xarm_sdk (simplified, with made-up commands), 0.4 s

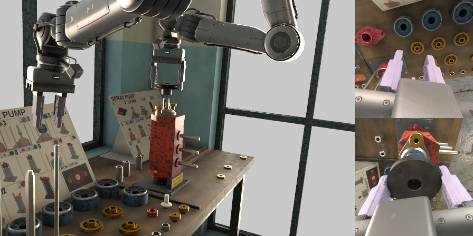R 269 -159 346, 0 0 -100, -83 -56 0, 79. L 200 276 276, 6 7 -100, -7 -99 -7, 36. Base. Camera -564 612 452, 70 -69 -18, -70 -72 7
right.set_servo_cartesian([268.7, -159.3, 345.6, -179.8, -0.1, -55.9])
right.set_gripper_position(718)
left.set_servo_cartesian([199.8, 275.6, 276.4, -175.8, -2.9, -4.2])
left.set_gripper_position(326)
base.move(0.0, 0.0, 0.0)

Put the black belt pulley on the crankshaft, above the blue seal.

right.set_servo_cartesian([268.6, -160.2, 329.4, -179.8, -0.1, -55.9])
right.set_gripper_position(629)
left.set_servo_cartesian([199.8, 275.4, 276.4, -175.8, -2.9, -4.2])
base.move(0.0, -0.1, 0.0)
